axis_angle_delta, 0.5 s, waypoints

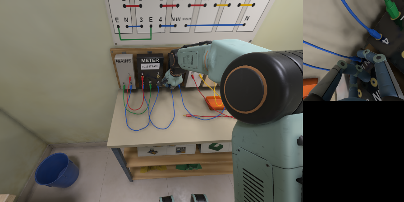R 634 61 76, 40 0 -92, 92 0 40, 29, tips 0 28 100, 17 9 147, -17 9 146. Base. Camera 75 205 535, 70 -4 -72, -6 -100 0

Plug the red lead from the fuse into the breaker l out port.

position: -3.6 -1.2 2.0; rotation: 0.01 -0.01 -1.00 3.7; gripper: 2.0; thumb: 0.0 -4.5 3.3; index: 0.0 0.0 -1.3; middle: 0.0 0.0 -1.3
